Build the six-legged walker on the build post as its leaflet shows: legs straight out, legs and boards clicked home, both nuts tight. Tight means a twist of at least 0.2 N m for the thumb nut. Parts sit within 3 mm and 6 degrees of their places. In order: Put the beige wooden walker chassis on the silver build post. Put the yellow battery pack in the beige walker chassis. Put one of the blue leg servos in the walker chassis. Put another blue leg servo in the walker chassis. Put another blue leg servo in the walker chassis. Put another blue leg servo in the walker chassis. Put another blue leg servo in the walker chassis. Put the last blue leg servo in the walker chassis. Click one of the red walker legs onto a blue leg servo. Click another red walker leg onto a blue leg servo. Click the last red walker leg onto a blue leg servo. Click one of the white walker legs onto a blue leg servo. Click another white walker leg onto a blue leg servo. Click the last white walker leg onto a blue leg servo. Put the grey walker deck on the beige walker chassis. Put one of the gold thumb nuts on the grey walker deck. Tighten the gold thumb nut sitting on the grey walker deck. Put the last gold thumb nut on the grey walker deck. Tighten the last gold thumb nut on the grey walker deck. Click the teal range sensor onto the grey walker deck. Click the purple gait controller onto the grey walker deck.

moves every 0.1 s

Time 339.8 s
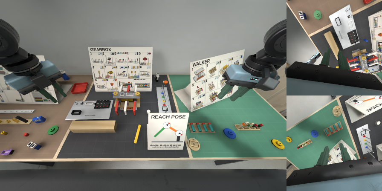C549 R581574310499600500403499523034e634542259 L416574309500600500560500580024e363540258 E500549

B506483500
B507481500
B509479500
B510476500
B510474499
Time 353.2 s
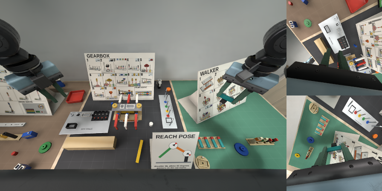C549 R580574309500600499430501571043e632543259 L416574309500600500560500580024e361540258 E500549

B495523500
B496521500
B496519500
B496517500
B497514500
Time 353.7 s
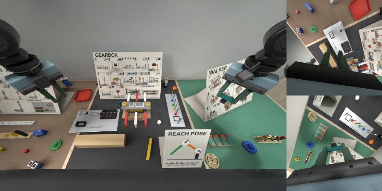C549 R580574309500600499430501571043e634543259 L416574309500600500560500580024e362540258 E500549

B498512500
B498510500
B498507500
B499505500
hold
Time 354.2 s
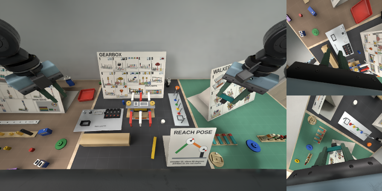C549 R580574309500600499430501571043e634543260 L416574309500600500560500580024e363540258 E500549

hold
hold
hold
hold
hold
hold
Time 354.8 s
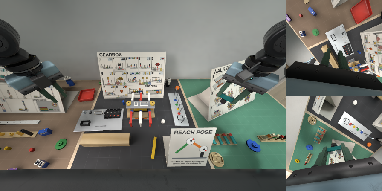C549 R580574309499600499430500571043e634543260 L416574309500600500560500580024e362540258 E500549

R491502502500494500500
R479504503500487501500
R467506505501478500500
R459507507501470500500e481496527
R454508507500465500500e477494530
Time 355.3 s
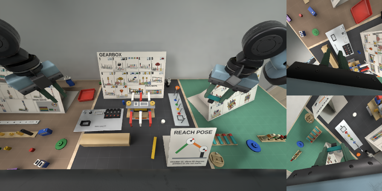C549 R567576311500600499411500545043e627543269 L416574309500600500560500580024e362540258 E500549

R451508507500463500500e471499533
R449509508501463500500e468496532
R449509508501463500500e466493530
R450508508501463500500e465499528
R451509507500463500500e461503527
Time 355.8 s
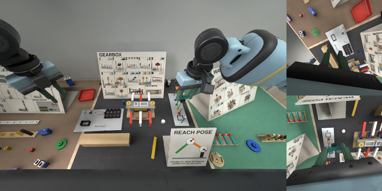C549 R540581315500600500403500475043e609541286 L416574309500600500560500580024e362540258 E500549

R450509507500463500500e460503524
R450508508501462501500
R450509508501462501500
R450509507500463500500
R450509507500463500500
